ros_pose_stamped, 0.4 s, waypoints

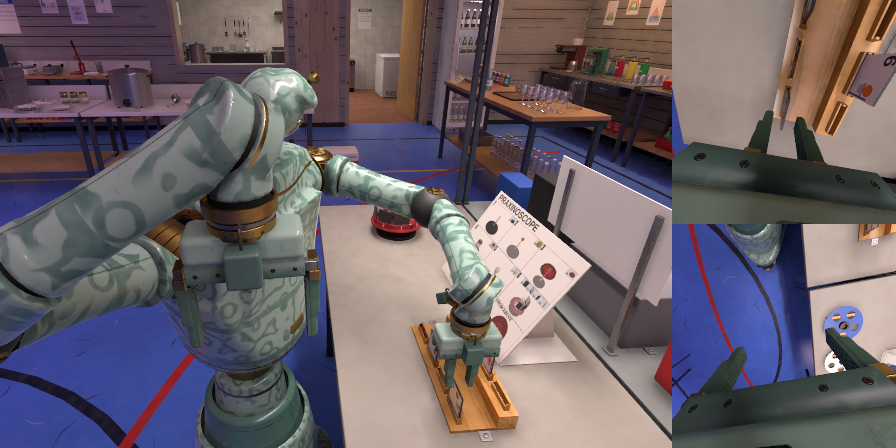R 323 -374 420, 2 0 -100, 85 53 1, 110. L 522 -26 97, 0 -1 -100, 88 47 -1, 30. Base. Camera 545 -661 715, -37 82 -44, 91 41 0
right_pose: {position: {x: 0.3227, y: -0.3740, z: 0.4200}, orientation: {x: 0.484, y: 0.875, z: 0.005, w: 0.006}}
right_gripper: {position: 0.1100}
left_pose: {position: {x: 0.5215, y: -0.0257, z: 0.0975}, orientation: {x: 0.513, y: 0.859, z: -0.005, w: 0.002}}
left_gripper: {position: 0.0301}
base: {forward: 0.0000, left: 0.0000, turn_left: 0.000}

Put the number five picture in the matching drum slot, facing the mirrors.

right_pose: {position: {x: 0.3227, y: -0.3739, z: 0.4200}, orientation: {x: 0.484, y: 0.875, z: 0.005, w: 0.007}}
left_pose: {position: {x: 0.5237, y: -0.0256, z: 0.0525}, orientation: {x: 0.510, y: 0.860, z: -0.005, w: 0.000}}
